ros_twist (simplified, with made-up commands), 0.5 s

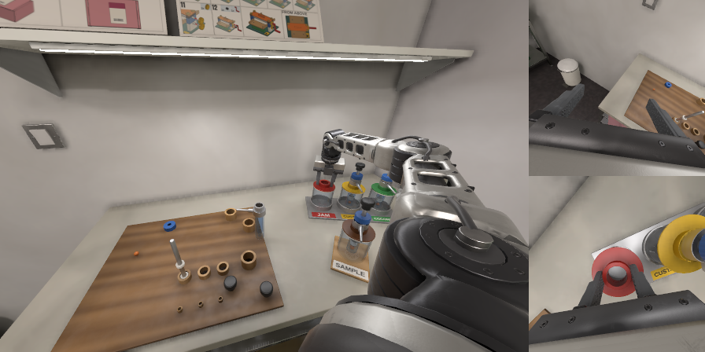R 346 -721 984, 9 -19 -98, -90 -43 0, 46. L 450 247 1169, 82 -17 -54, -20 -98 1, 110. Base. Head -48 29. Camera 101 -67 1370, 59 -65 -48, -74 -67 0

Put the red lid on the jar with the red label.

right_twist: {linear: {x: 0.000, y: 0.000, z: 0.000}, angular: {x: 0.00, y: 0.00, z: 0.00}}
right_gripper: {position: 0.063}
left_twist: {linear: {x: 0.000, y: 0.000, z: 0.000}, angular: {x: 0.00, y: 0.00, z: 0.00}}
left_gripper: {position: 0.110}
cmd_vel: {linear: {x: 0.000, y: 0.000}, angular: {z: 0.000}}
head: {pan: 0.00, tilt: 0.00}
